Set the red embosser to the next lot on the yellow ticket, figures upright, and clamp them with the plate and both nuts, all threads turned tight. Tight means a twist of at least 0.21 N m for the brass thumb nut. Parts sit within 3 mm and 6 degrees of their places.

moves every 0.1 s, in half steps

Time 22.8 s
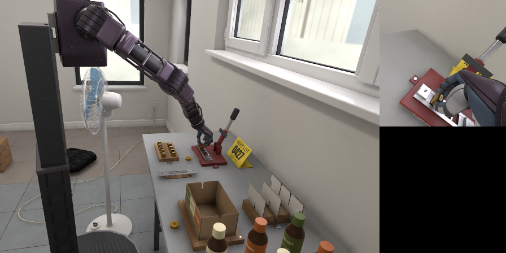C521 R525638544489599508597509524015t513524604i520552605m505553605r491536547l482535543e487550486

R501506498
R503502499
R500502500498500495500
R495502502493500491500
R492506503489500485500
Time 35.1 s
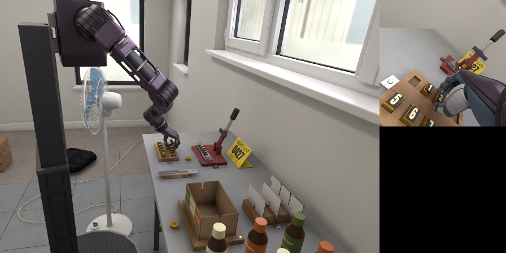C521 R486644542500600500597500524018t513523605i520554606m505553606r491534556l482533550e479561483

R497500501499498502500i500494500
R497498501t500503499i500499499m500498499
R497484501500500500500t501508499i499497499m500496499r500500499l500500499e510488502
R497468501t501513497i499495498m500494498r500500497l501500498
R501454503t501514496i499493498m500493497
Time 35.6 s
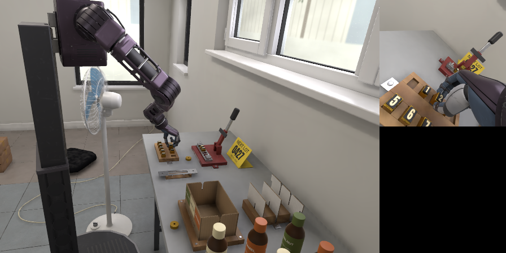C521 R486639542500600500597500524016t513524605i520553605m506553606r491534554l482533549e481559483

R506448500l501500498
R524456495501500503500r500500498l501500498
R545474491r500500498
R575490486504500506500r500500498l500500498e527468477
R596498482505500509500e528464475
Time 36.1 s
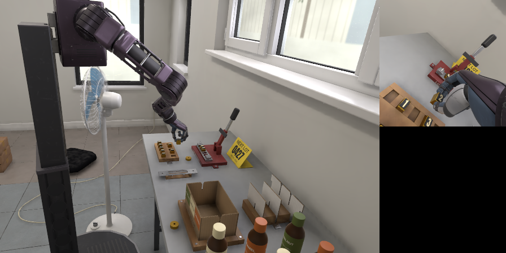C521 R498632540497600502597503525015t513524604i520553605m506552605r492533551l482533546e487552478

R611498479507500509500r500500498l500500498e525464476
R611498479507500509500e518470482
R602498480506500507500r500500498l500501498e515476491
R586500482504500506500e511482500
R562510487505502504500e504494510
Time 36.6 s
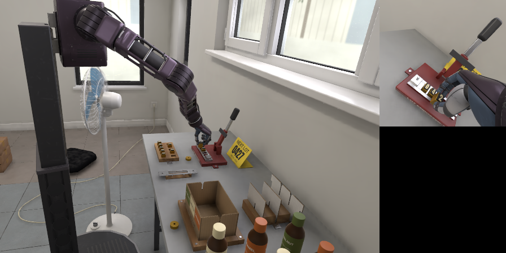C521 R523633535489599507596509525015t513524604i520553605m506552605r492533549l482534544e492545474

R540520493r500501499l500501499
R520524498
R504522500500500500500
R498514499
Ri499494498r500501499
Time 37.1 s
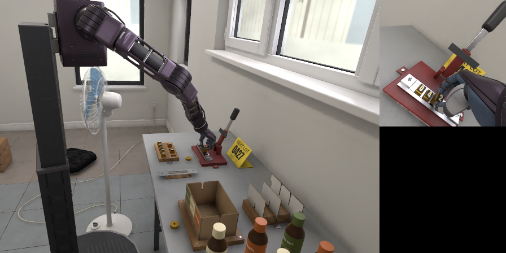C521 R527638534488599508597510524015t513524604i520553605m506552605r492534548l482535543e490547478

R497500501
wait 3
R498498499500498500500
R499500497501496498500r500501499
R499502497
R498506499
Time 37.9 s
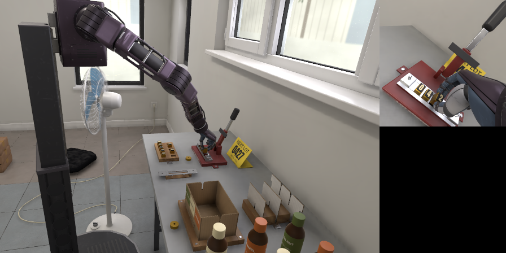C521 R528638534489599508596509526015t513524604i520553605m506552605r492536547l482535543e490548478

R500506500
R503502499
R501502498495500496500
R497504501491500490500
R494508504489500485500
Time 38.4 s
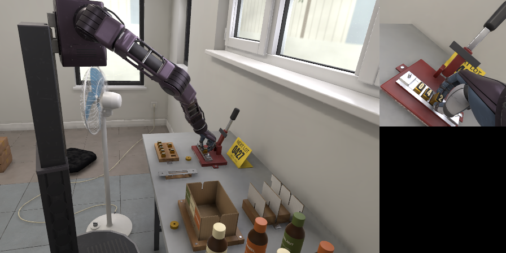C521 R528639533492599506596507526015t513524604i520552605m506552605r492536547l482535543e489549479

R495508507489500485500
R496506505492500488500
R497506503
R497504501499500497500
hold
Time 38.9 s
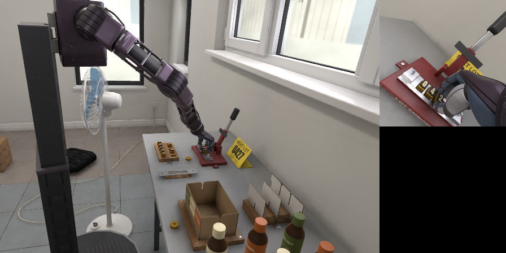C521 R527641534500600500597500526015t513524604i520552605m506552605r492536547l482535543e487551481

Rt500514496i499496499
hold
hold
R499500502t500507498i500498499m499497499
Rt501500500i500499500m500499500
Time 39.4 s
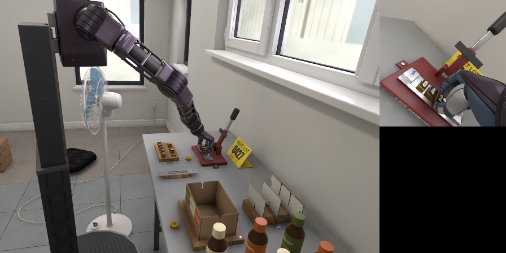C521 R527642534500600500597500526016t512524604i520553605m505552605r492536547l482535543e487551481

Rt500498500i500502500m500502500
R497496501t500496500i500504500m501504500
R497484501t500494500i500508500m500509500r500500501l500500501
R495470502m500507500r500498505l501498502
R485464500t500498500r500499504l500498504
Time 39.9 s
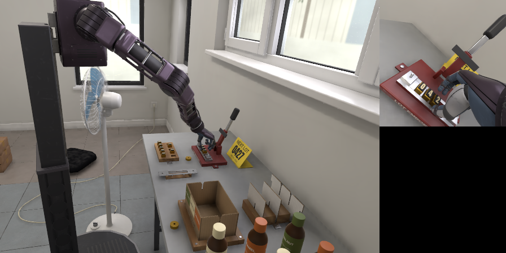C521 R527638534500600500597500526030t513517604i520560605m506560605r492535549l482534544e488550480

R469466502r500498504l500499503
R443476507r500499504l500500502e507490483
R417490511l500501503e499502491
R398498511498502499500r500501503e490514494
R387500511r500500502l501499503e484524498
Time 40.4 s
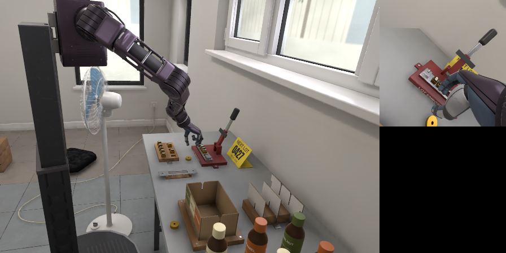C521 R508634536501600500597500525031t513517604i520561605m506561605r492534555l482534549e489549475

R382498513e481528503
R384500512e477532508
R389502512e475532513
R398502511e473530519
R415508512e482518532
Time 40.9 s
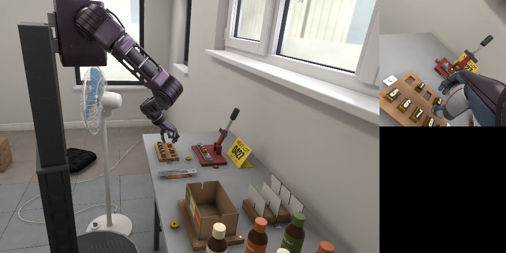C521 R481634538500600500597500525031t513517604i520561605m506561605r492533556l483532550e483557478

R435518510e506484570
R463532506e508482568
R488540502e495498539
R496538500e486514514
R498526499e489512506
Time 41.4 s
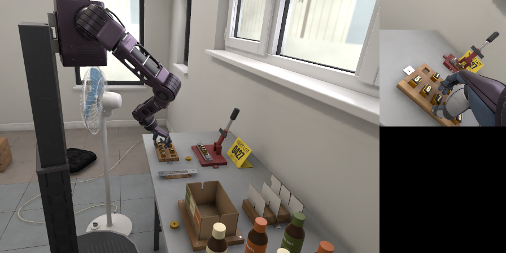C521 R474642539500600499597500525031t513517604i520561605m506561605r492533556l483532550e481557489

R498516499
hold
hold
hold
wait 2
R502500501
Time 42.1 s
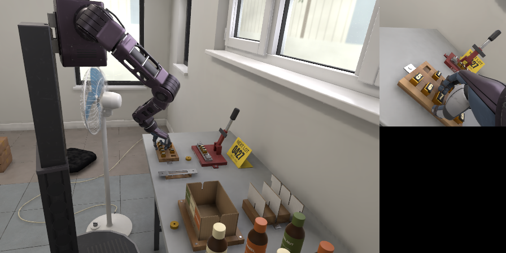C521 R474644539500600499597500525031t513517604i520561605m506561605r492533556l483532550e481558490

hold
hold
hold
R497500501500502500500t500505500i500495500m499495500
hold
Rt500505500i500495500m500495500
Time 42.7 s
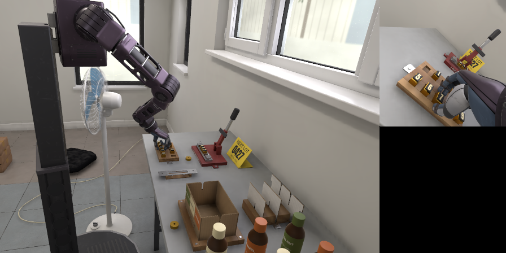C521 R474644539500600499597500524023t513521604i520557605m505557605r492533556l483532550e481558489

Rt500504500i500495500m500495500
Rt500504500i500495500m500495500
R499498502t500504500i500495500m500495500
Rt500501499i499499499m500499499
R499500502t500507498i499498499m500498498r500501499l500501499
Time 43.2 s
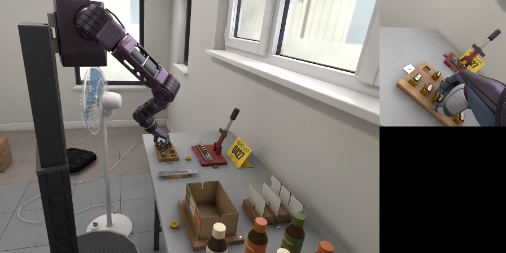C521 R474644539500600499597500524018t513523605i520553605m505553605r492533556l483532550e481558489

Rt501512497i499496499m500496498r500500497l500500498
R497496501t501513496i499495498m500495498
R497484501t501512497i499494498m500494498l500500498
R499468502i499493498r500500498l501500498
R502454501502500501500m499493498r500500498e524474495
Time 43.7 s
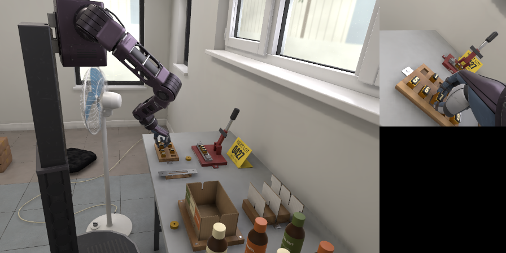C521 R474639539500600500597500524016t513525604i520553605m506553605r492533552l483533547e482556489

R506446500r500500498l500500498e536448517
R526458496e539442516
R547476491501500503500m500494498r499500498l500500498e533452494
R576490484502500505500e531460467
R597496480504500506500e526468448
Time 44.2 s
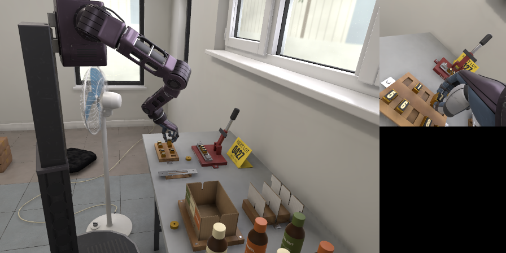C521 R487632537498600502597502524015t513524604i520553605m505553605r492533549l482533545e490545488

R611498477506500507500r500501498l500501499e521476435
R614498476506500507500e512486436
R616498477506500507500e510484450
R611500477504500506500e510480472
R601498481504502506500e510480491
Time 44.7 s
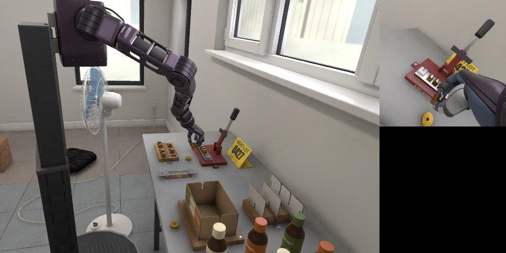C521 R516632531491599506597507524015t513524604i520553605m505553605r492534548l482534544e494540475

R587500484505502504500e506486500
R566510488503500503500
R542520492502500501500
R519524495
R504522500500500500500
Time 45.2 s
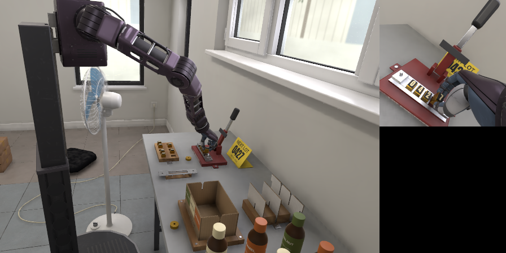C521 R529637529488599508597509524015t513524604i520553605m505553605r492534548l482534544e494540477

R497514501
R497506501
hold
hold
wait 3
R496498500
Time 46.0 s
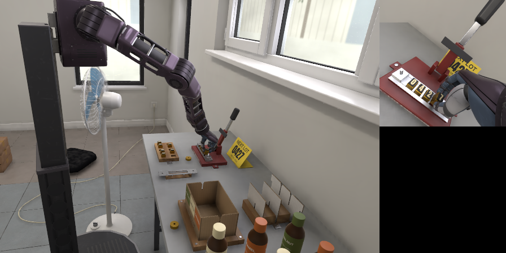C521 R529638529488599508597509524015t513524604i520553605m505553605r492534548l482534544e493542479

hold
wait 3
R496498500500498500500
R496502500
R498504499
R501504498
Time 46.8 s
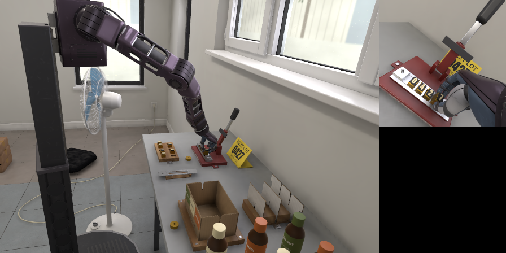C521 R528639528488599508596510525015t513524604i520553605m505553605r492534548l482534544e493542478

R503502499501500498500
R500502500496500494500
R495502502494500489500
R491504505491500485500t500512496i500495498m499494497r500501499l500501499
R491506505489500485500
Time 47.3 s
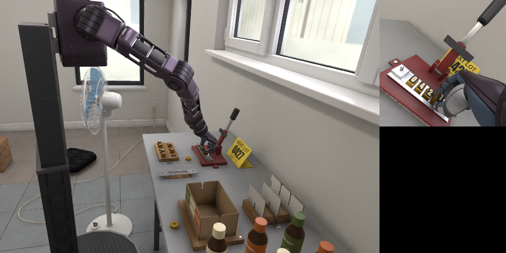C521 R529640528495600504597504525015t513524604i520553605m505553605r492534548l482534544e492544479

R494508504492500488500
R495506502494500493500
R495504502t501512497i499495499r500501500
R497502501
hold
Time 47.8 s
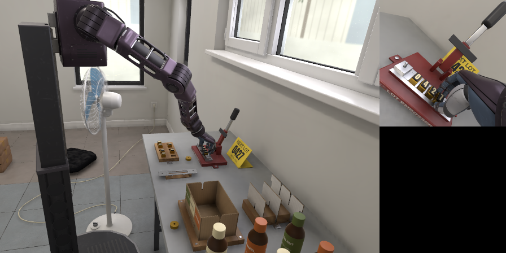C521 R528642529500600500597500525015t512525604i520553605m505553605r492535547l482535543e490546481

hold
hold
Rt500506499i500497500m500497499
Rt500499500i500499500m500499500
Rt500498500i500502500m500502500
R497496501t500496500i500505500m500504500
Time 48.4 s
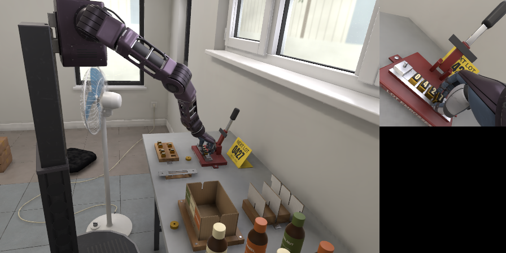C521 R528642529500600500597500525018t512522605i520553606m505554605r492536547l482535543e490546481

R497484501t500494500i500508500m500508500r500500501l500500501
R498468499t500495500r500497503l501498502e516472487
R495452496t500497500r500499505l500498504e523460477
R492442494m501501500r500499503l500499503e523456471
R480454481r500500502l500500502e517464459
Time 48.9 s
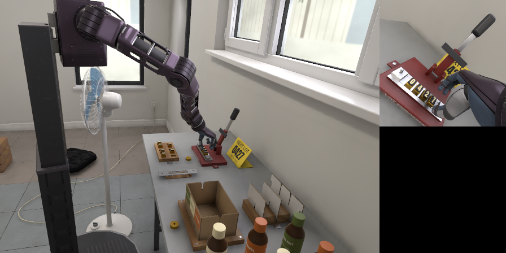C521 R528633528500600500597500525031t512517605i520561606m505561605r492534551l482533546e494539477

R471470471r500500502l500500501e510476456
R468488467l500500501e504490460
R473496471r500500502l500500501e500496470
R483500484r500500502l500500501
Rr500500502l501500502
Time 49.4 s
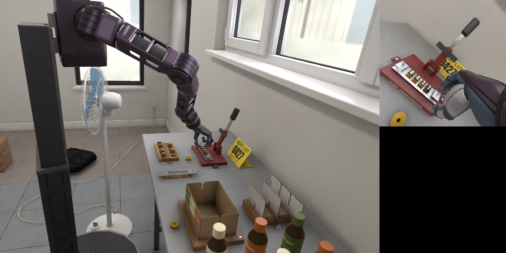C521 R522629521500600500597500525032t512517605i520561606m506561605r492534554l482533548e495536469

hold
hold
Rl500500501
hold
Rt501498501i499504501m499497498
Rt500489501i497513501m499485489
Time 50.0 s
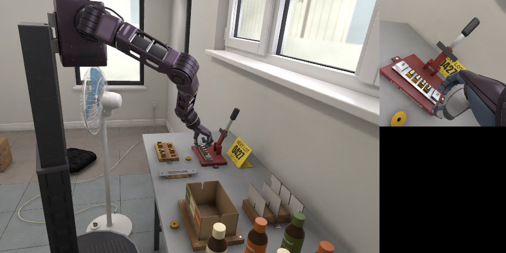C521 R522629521500600500597500525033t512516605i520564606m505559604r492534555l482533550e495536469

Rt500480500i495521500m499477474
Rt500477498i494522497m500480467
Rt501482498i495515497m501490472
hold
Rm500499494
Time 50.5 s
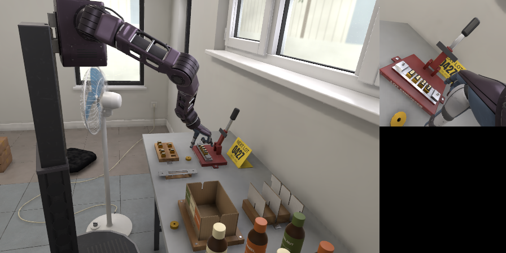C521 R522629521500600500597500525060t513490603i513589604m505536566r492534555l482533550e495536469

Rm500500496
R496500498t500506501i500495502m500501497
R492500494500492500500t500511498i500489497
R486500486500480500500t500515492
R476502475500460500500t500513488i500487487e492498447
R465502464500444500500t500509493i500493495
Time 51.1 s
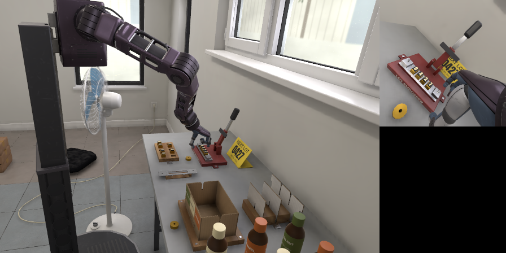C521 R519630518500600500592500538037t513506597i513575600m505537563r492534555l482533550e495536464

R458504454500434500500t499503500i500494498m500500498r500500499l500500499
R455504451502430501500t500502497i500498497m500500499r499500500l501500500
R455506451502428501500t500501498i500498498l500500499
R457504454500428500500t500504498i500497499m500500498r500500498l500500498
R457504454500428500500t500500498i500500497m500500501r500500501l500500501
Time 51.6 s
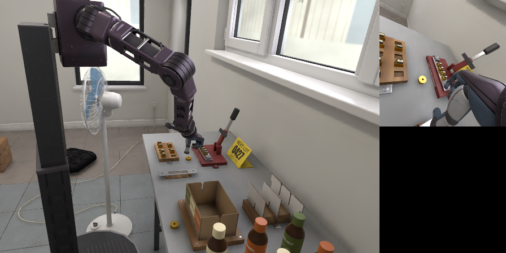C521 R509631506501600500553500585029t513510593i513568595m505537561r491534555l482533549e491533447

R457504452500428500500t500500499i500500499m500500501r500500501l500500501
R457504452500428500500t500498498i500501497
R460504455499432502500t500500499i500501500e470514462
R464508461499442502500t500499499i500502499e475518472
R470516468499452502500t500502500i500499500r500500499e481522488
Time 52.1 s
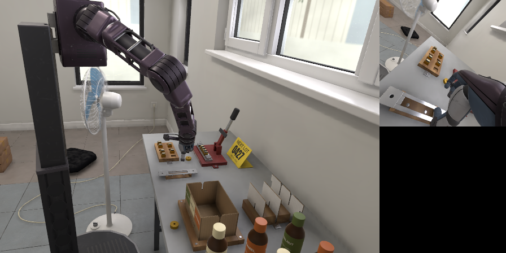C521 R499632494500600500495500600030t513510591i513569592m505537562r491534556l482533550e484535436

R478530480500464500500t500500499i500500499r501500500
R486542488500476500500r501500500
R492540494t500499500r500500501
R496528500500496500500
R497514501
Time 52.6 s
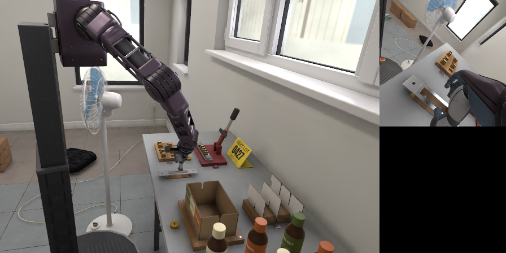C521 R496641490500600500476500597030t513510591i513569592m505537562r492534556l482533550e481543438

hold
R499500502
hold
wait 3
R499508502
R501518503
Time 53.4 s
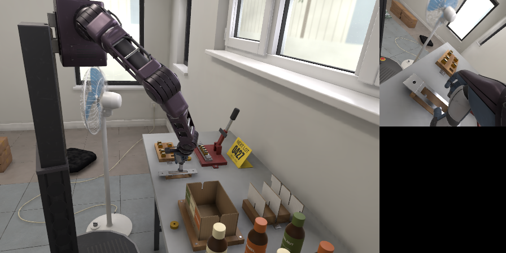C521 R496642490500600500476500597030t513510591i513569592m505537562r492534556l482533550e481544439

R501526503
R501530503
R499526502
R497518501
R499508502
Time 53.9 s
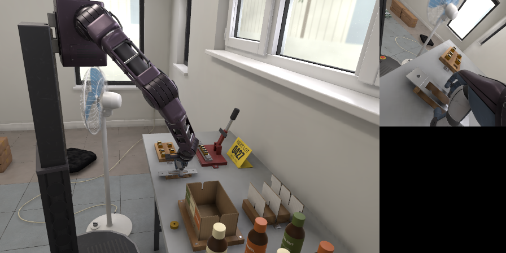C521 R496649491500600500476500597030t513510591i513569592m505537562r492534556l482533550e479550443

R499502502
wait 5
R499500502
hold
hold
hold
Rt500506500i500495500
hold
Ri501495500
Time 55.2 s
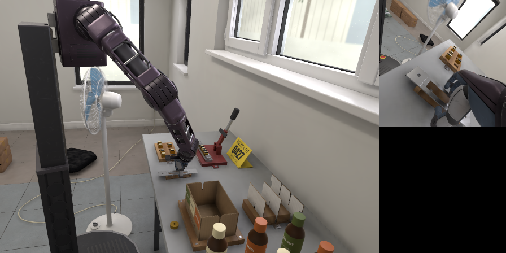C521 R496649491500600500476500597024t513514591i513565592m505537562r492534556l482533550e479550443

R499498502t501503500i501495500
Ri501495500
Ri500495500
Rt500497499i500499499
Rt499500499i500497499m500500499r500500498l500500499
